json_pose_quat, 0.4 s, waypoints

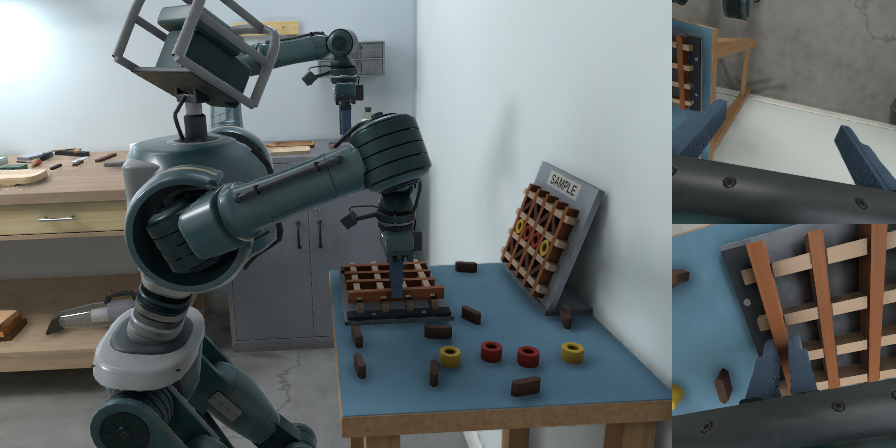R 372 -27 51, 1 0 -100, 0 100 0, 11. L 307 394 281, 0 0 -100, 0 100 0, 110. Base. Camera 235 -1035 491, 3 96 -29, 100 -4 -3
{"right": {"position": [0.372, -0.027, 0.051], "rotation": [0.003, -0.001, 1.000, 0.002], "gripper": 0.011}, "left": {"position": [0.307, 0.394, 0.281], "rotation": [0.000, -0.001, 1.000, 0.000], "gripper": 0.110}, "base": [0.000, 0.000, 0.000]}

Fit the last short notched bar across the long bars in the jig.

{"right": {"position": [0.372, -0.029, 0.036], "rotation": [0.000, 0.000, 1.000, 0.000], "gripper": 0.000}, "left": {"position": [0.307, 0.394, 0.280]}}
